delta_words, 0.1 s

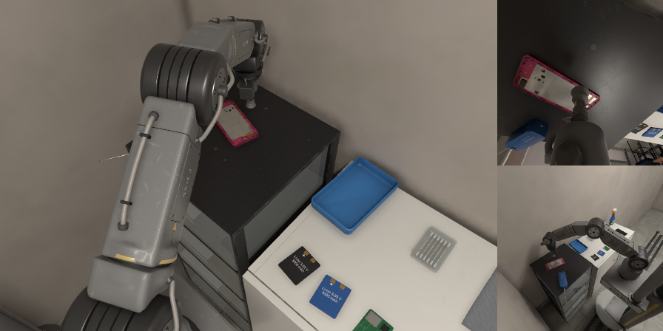R -36 682 723, 0 100 0, 98 0 -19, 40. Base. Camera 1611, -5 79 61, 100 6 0

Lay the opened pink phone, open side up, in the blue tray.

R left 24 down 3 near 7 B500500500
